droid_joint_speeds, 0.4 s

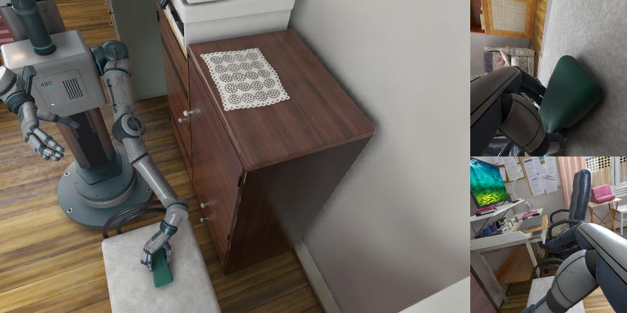R joints 143 59 74 142 39 74 -60, 457 -24 967, 49 68 -54, 87 -46 21, 93, tips 15 -10 122, 21 103 119, 4 105 123, -13 105 119, -28 101 98. L joints 72 -17 -61 34 -65 71 -5, 712 73 461, 64 -14 -76, 17 98 -3, 50, tips 16 -15 122, 21 -81 123, 4 -79 123, -12 -75 120, -28 -76 107. Torso joints 539. Camera 1111 51 1645, -47 36 -80, 50 86 9

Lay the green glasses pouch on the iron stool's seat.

[0.00, 0.00, 0.00, 0.00, 0.00, 0.00, 0.00, 0.00, 0.000, 0.000, 0.000, 0.000, 0.000, 0.000, 0.000, 0.000, 0.000, 0.000, 0.000, 0.000, 0.000, 0.000, 0.000, -0.12, 0.04, -0.21, -0.15, 0.17, -0.03, 0.08, 0.49, 0.000, 0.000, 0.000, 0.000, 0.000, 0.000, 0.000, 0.000, 0.000, 0.000, 0.000, 0.000, 0.000, 0.000, 0.000, 0.000]
